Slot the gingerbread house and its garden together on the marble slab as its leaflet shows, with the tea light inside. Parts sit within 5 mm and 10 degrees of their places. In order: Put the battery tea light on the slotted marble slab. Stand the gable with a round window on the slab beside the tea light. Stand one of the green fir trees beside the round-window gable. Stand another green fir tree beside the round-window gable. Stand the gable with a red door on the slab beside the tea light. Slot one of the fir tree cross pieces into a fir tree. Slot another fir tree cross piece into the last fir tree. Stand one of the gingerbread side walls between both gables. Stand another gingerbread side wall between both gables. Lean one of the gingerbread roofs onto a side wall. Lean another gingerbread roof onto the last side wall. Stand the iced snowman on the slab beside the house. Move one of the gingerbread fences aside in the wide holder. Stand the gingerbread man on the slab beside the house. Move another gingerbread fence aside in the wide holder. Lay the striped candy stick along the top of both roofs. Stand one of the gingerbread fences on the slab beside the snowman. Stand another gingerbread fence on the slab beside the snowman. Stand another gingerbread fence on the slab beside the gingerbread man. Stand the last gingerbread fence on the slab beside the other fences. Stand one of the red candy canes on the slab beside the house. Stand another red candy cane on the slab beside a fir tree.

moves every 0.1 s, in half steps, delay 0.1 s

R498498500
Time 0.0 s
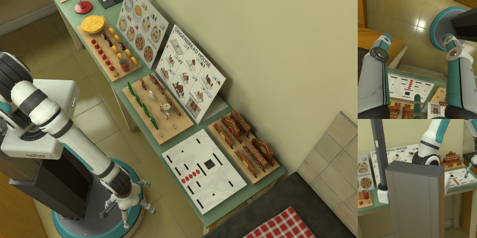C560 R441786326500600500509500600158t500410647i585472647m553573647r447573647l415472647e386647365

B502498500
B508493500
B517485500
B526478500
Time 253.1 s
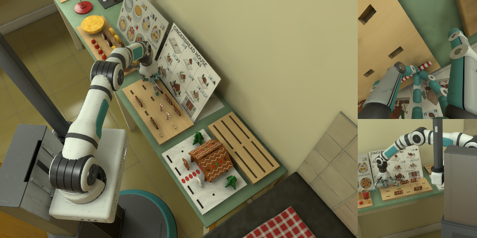C560 R446836505507600505584491554006t500490644i596469641m507509644r493509644l404469642e425716418

R467498476
R467498476
R466498478
R466498478
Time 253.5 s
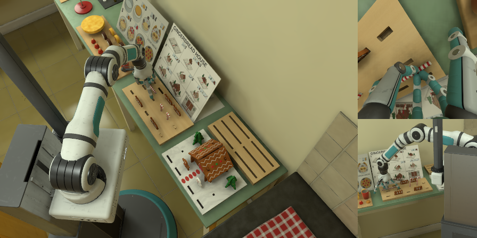C560 R439836500507600505584491554006t500490644i596469642m507509644r493509644l405469641e422709418

R472498480
R480498483
R485498488
R491498491
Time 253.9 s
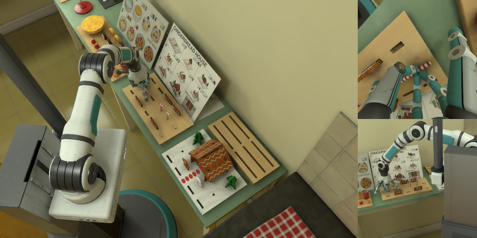C560 R433836497507600505584491554006t500490644i596469642m507509644r493509644l404468641e419705418

hold
Rm500501500r500501500
R500500498t500499500m501501500r499501500
Rt500498500
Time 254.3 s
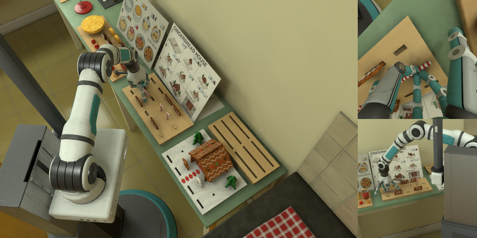C560 R432835496507600505584491554006t500490644i596469642m507509645r493509644l404468641e418704418

Rm501501500r499501500
Rt500498500m501502500r499502500
Rt500498500r499501500
R500496498t500497501i506498496m502503501r499502501l494498496
R500490498t500496502i511497492m502503502r499503502l490497494
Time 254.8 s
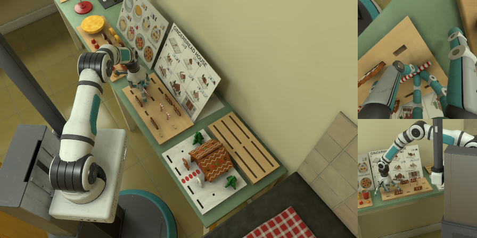C560 R432836496507600504584492554011t500487644i596468642m508511644r491511644l404468641e418704418

R498484498t500496502i512496491m502503502r498503502l490497493
R498476498i510497492l491498494
R500472498t500498501i507498494r499502501l492498494
R500476498m500501500l494498495
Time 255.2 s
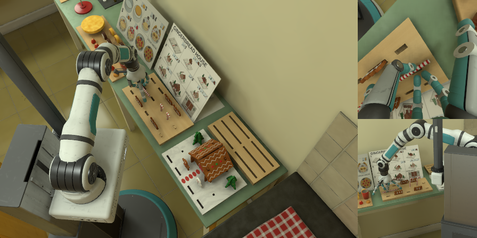C560 R432832496507600505584491554019t500483646i609465632m511514646r490514646l392465633e418702417

R500486496i503499498l497499497
R500492498t500499500
hold
hold
